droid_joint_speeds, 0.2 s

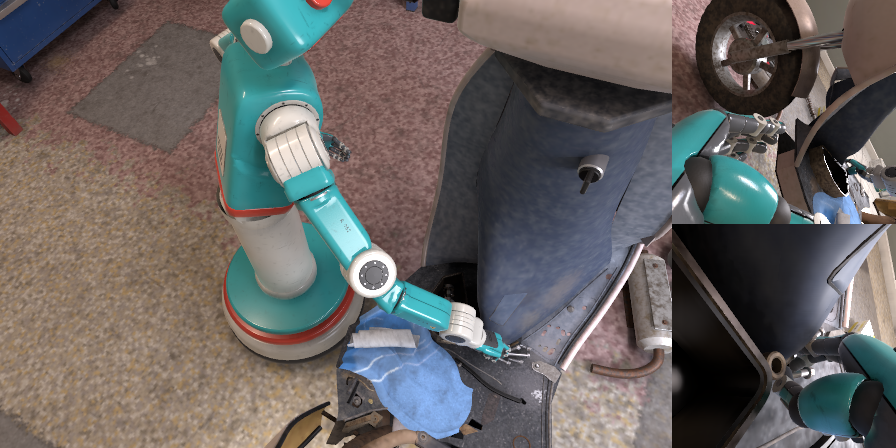R joints 32 40 -13 39 58 -26 -23, 351 -404 323, -13 -10 -99, 97 -22 -10, 16, tips 14 44 73, 14 72 81, 2 67 83, -6 25 38, -14 25 36. L joints -14 59 -45 108 26 41 106, 192 90 475, 10 -98 17, -90 -2 44, 63, tips 10 8 81, 14 -69 82, 3 -70 83, -8 -70 80, -19 -69 68. Torso joints 7. Camera 71 -689 1342, 7 56 -83, 96 -28 -11

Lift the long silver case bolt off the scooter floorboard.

[-0.40, 0.10, 0.07, 0.50, -0.26, -0.02, 0.47, 0.76, 0.000, 0.000, 0.000, 0.000, 0.000, 0.000, 0.000, 0.000, 0.000, 0.000, 0.000, 0.000, 0.000, 0.000, 0.000, 0.00, 0.00, 0.00, 0.00, 0.00, 0.00, 0.00, 0.00, 0.000, 0.000, 0.000, 0.000, 0.000, 0.000, 0.000, 0.000, 0.000, 0.000, 0.000, 0.000, 0.000, 0.000, 0.000, 0.000]
